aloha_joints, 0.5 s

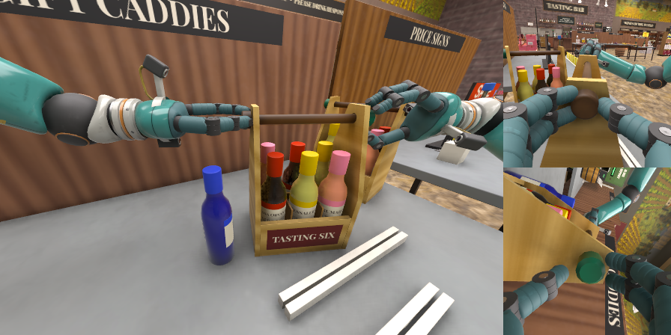R joints 29 33 23 78 116 -102 -91, 450 -281 241, 10 100 0, -37 4 93, 36, tips 0 -27 145, 12 26 147, -12 26 146. L joints 92 45 -109 85 -139 -51 -47, 471 -57 246, -9 -100 -2, -100 9 0, 17, tips 0 18 144, 12 -17 145, -12 -17 146. Torso joints 485. Base. Head -11 26. Camera 198 -18 293, 88 -18 -43, -20 -98 0
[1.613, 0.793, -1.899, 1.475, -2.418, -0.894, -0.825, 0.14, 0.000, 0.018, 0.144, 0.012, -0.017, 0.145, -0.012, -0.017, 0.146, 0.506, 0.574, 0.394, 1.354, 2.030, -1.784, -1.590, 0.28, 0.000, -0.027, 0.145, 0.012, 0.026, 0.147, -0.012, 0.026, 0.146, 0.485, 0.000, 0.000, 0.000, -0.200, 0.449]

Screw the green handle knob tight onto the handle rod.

[1.612, 0.792, -1.899, 1.474, -2.418, -0.895, -0.825, 0.02, 0.000, -0.009, 0.131, 0.012, 0.004, 0.137, -0.012, 0.008, 0.134, 0.514, 0.559, 0.415, 1.357, 2.010, -1.794, -2.663, 0.29, 0.000, -0.026, 0.145, 0.012, 0.026, 0.147, -0.012, 0.026, 0.146, 0.485, 0.000, 0.000, 0.000, -0.200, 0.449]
